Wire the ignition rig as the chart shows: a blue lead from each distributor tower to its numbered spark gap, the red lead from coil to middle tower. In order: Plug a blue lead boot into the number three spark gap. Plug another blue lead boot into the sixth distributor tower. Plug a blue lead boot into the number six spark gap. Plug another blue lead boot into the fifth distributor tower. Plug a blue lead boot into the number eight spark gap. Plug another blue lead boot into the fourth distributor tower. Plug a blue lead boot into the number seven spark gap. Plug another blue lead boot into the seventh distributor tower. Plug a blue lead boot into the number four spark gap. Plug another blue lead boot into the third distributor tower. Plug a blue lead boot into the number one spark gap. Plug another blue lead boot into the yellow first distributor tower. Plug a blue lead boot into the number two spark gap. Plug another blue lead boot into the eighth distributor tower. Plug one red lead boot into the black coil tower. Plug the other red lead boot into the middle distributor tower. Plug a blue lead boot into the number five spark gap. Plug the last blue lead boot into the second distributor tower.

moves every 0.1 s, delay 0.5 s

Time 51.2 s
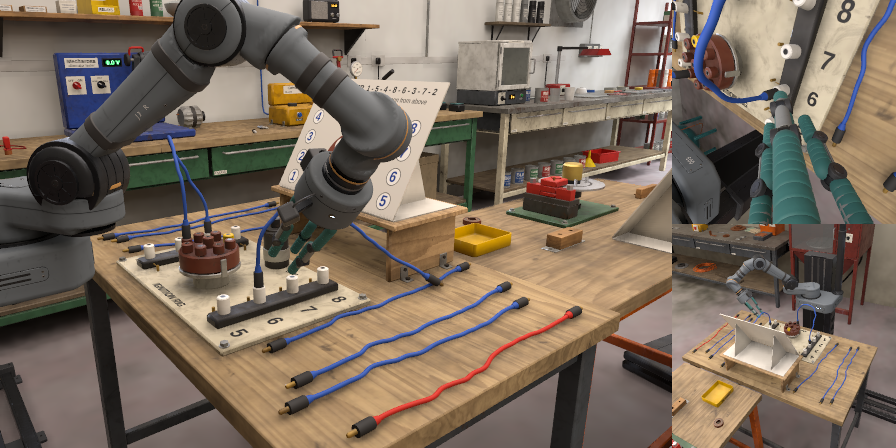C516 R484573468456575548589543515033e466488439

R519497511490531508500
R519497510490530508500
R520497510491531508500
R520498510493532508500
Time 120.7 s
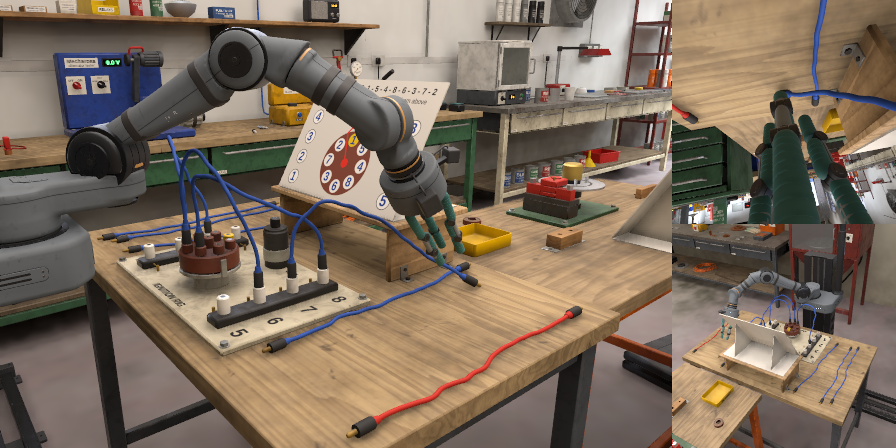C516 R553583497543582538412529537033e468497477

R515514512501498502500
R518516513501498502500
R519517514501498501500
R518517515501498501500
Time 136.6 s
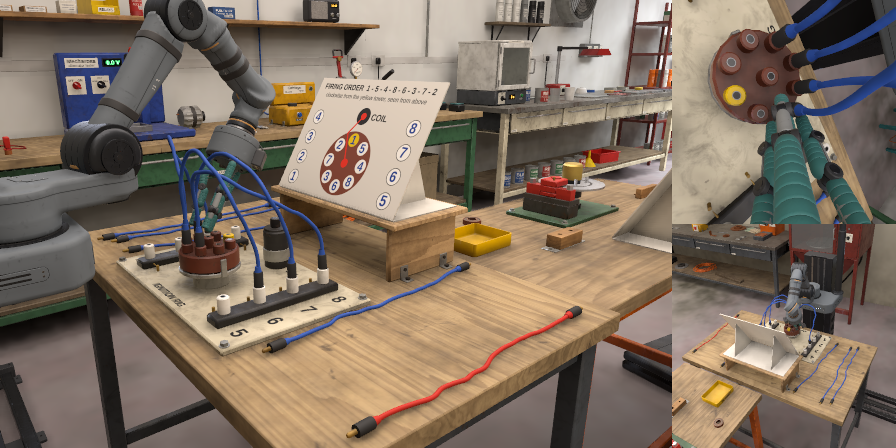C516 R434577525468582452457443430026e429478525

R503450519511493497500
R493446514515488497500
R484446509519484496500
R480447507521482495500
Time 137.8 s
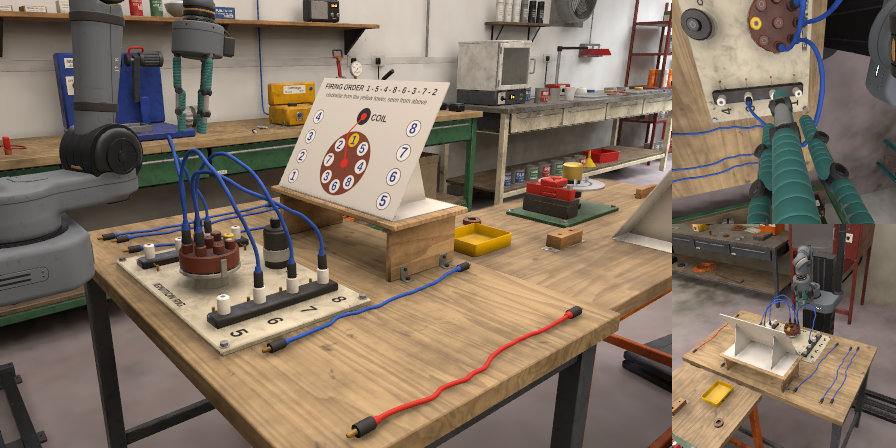C516 R430528539493599490485489402036e405463496

hold
B500501500
R500500500 B500509500
B500523500
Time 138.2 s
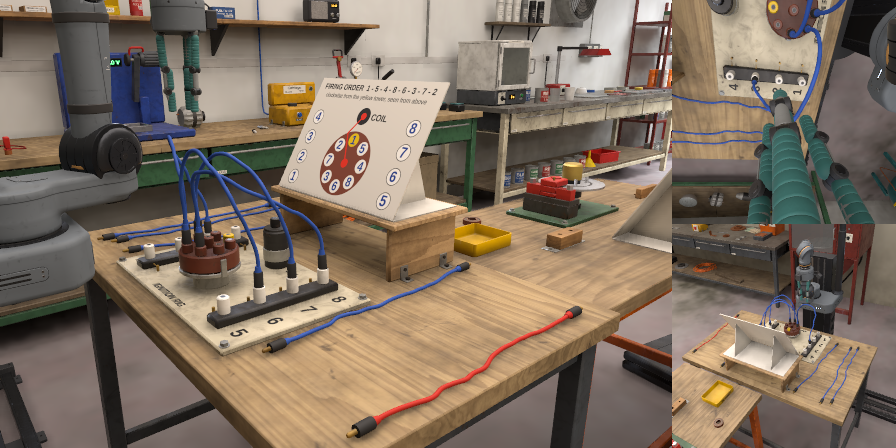C516 R426519540498600500496500400036e401463490

B500538500
B500549500
B499553500
B499552500
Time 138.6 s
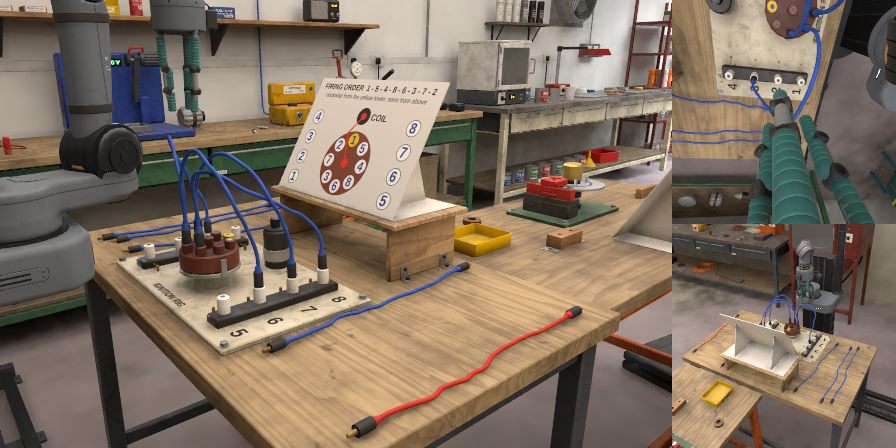C516 R426519540498600500496500400036e401463490

B500544500
B500531500
B500515500
hold
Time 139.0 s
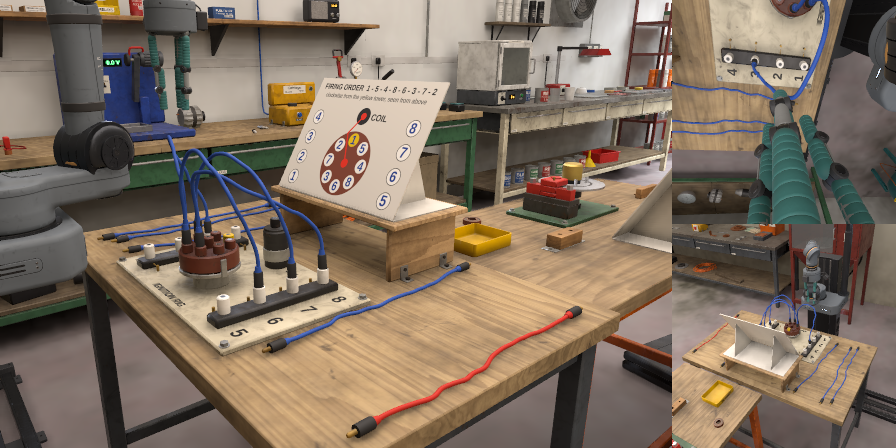C516 R417519552497600500496500400036e392463502

hold
hold
hold
hold
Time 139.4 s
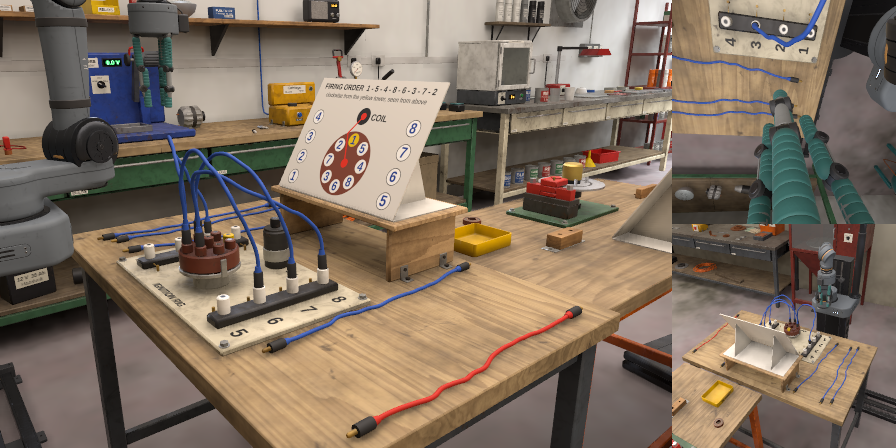C516 R404519568498600500496500400036e380463517

hold
hold
hold
R497507504499493502500
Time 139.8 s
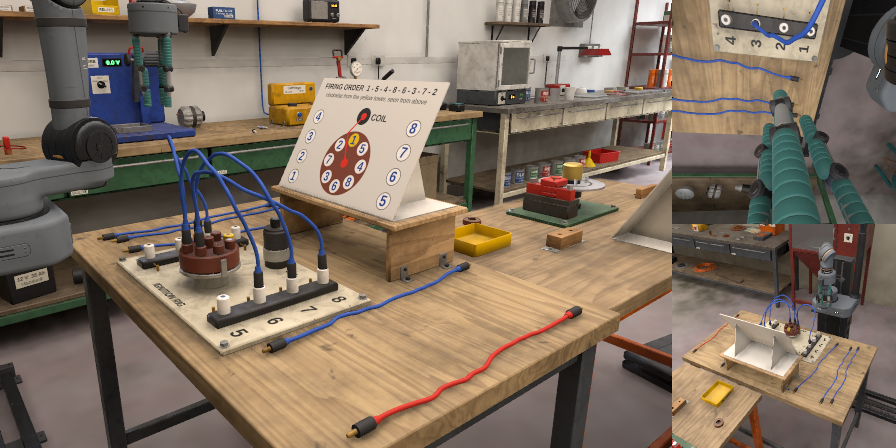C516 R405519567498600500496500400036e380463517

R494515508498486504500
R492523512497479506500
R490527514496473508500
R488530516497470510500
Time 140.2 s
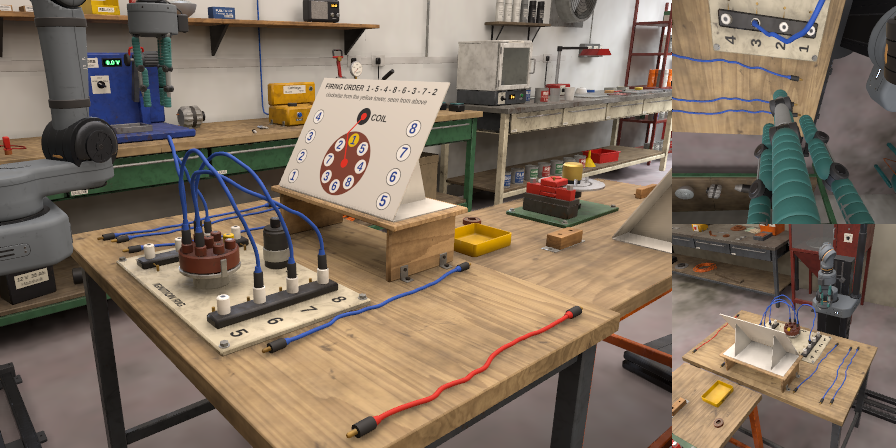C516 R405519567498600500496500400036e380463517

R487532517499469511500
R487532517500469512500
R486532517500469512500
R487532518502470513500
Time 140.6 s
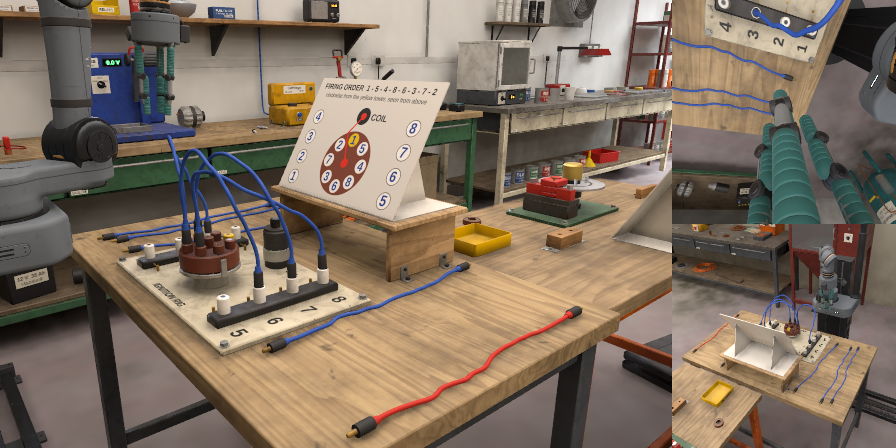C516 R402525571493600496516497401036e382463521

R487532518503470514500
R488532517504470516500
R488532517504471516500
R489533516505472516500
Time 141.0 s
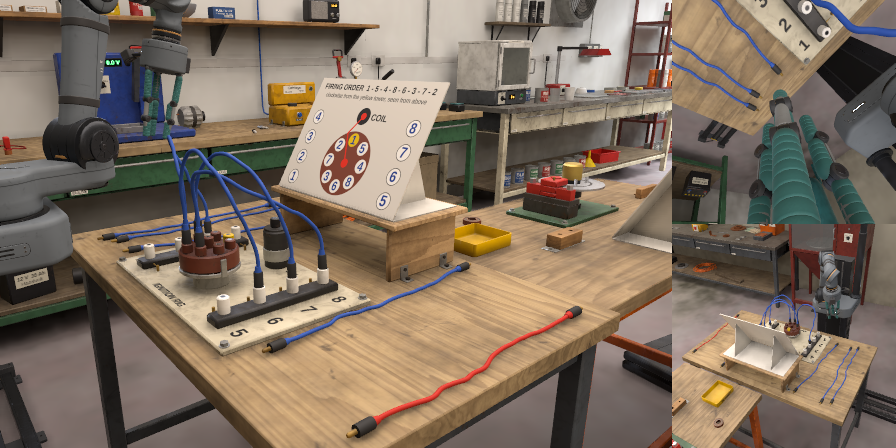C516 R397539577480597485559500419036e388465534

R488533516507472517500
R489533516508473518500
R489534516508473519500
R489533516509475520500
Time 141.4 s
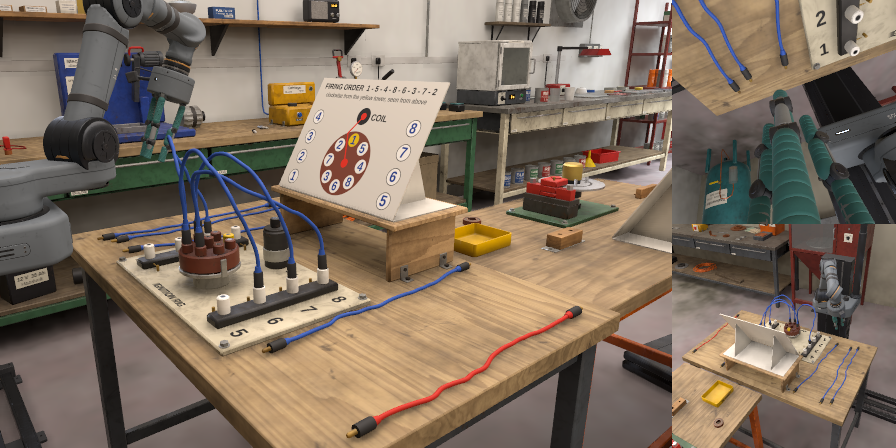C516 R391553585468592475587517454036e394472549

R489533515510476520500
R491528513509479517500
R493523511508483514500
R495517508506489510500
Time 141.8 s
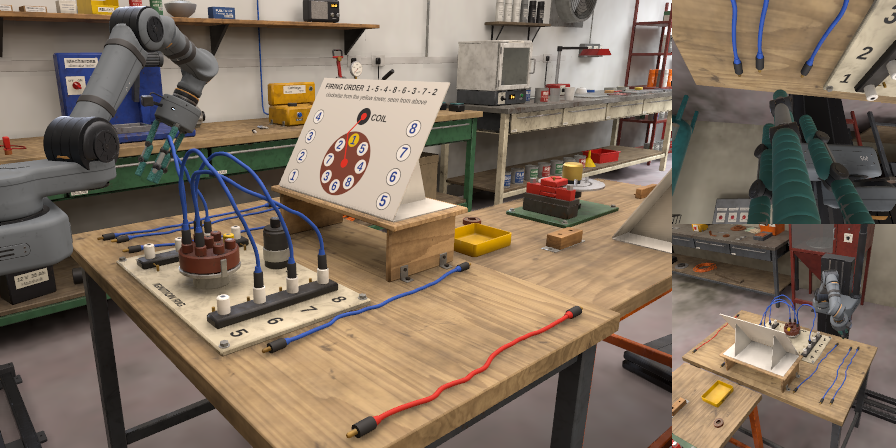C516 R386568591458584466590543495036e399484564

R497512505505493507500
R499506503503497504500
hold
hold
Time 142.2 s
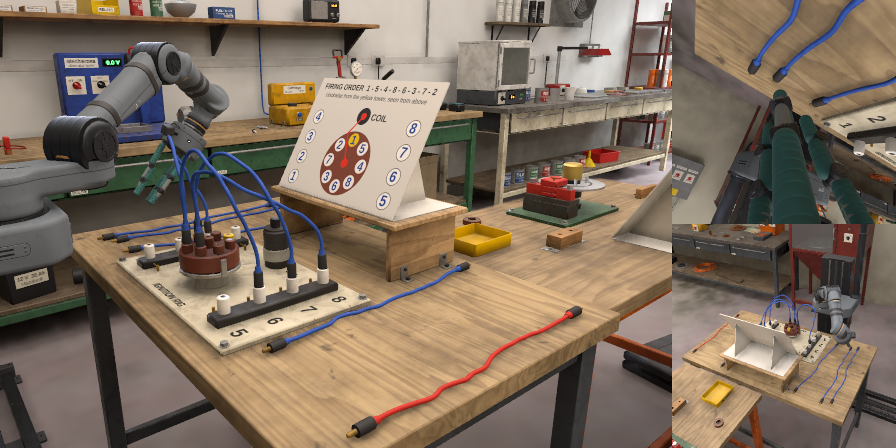C516 R381582597448574458568566531036e402501578

hold
R496505496
R491511490500499500500
R486516485
